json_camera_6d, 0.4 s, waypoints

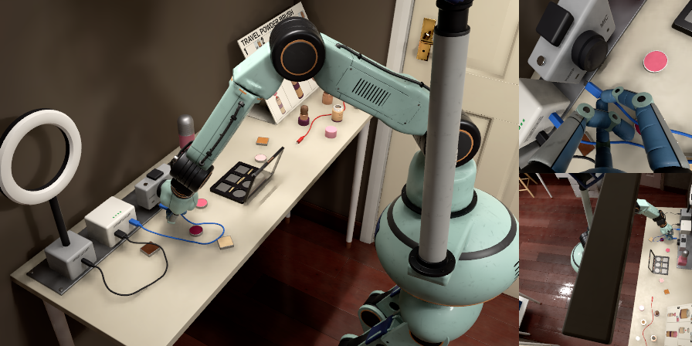R -226 94 1391, -31 40 86, 80 60 1, 13, tips 0 28 101, 8 -3 140, -6 -2 139. Base. Camera 1084, 0 -80 -60
{"arm": {"position": [-0.226, 0.094, 1.391], "rotation": [0.514, -0.693, 0.505, 0.798, 0.602, 0.014], "gripper": 0.013, "thumb": [0.000, 0.028, 0.101], "index": [0.008, -0.003, 0.140], "middle": [-0.006, -0.002, 0.139]}, "base": [0.000, 0.000, 0.000]}

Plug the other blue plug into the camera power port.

{"arm": {"position": [-0.227, 0.094, 1.391], "rotation": [0.518, -0.685, 0.512, 0.797, 0.605, 0.003], "gripper": 0.015, "thumb": [0.000, 0.028, 0.100], "index": [-0.008, -0.004, 0.130], "middle": [0.008, -0.004, 0.130]}, "base": [0.000, 0.000, 0.000]}
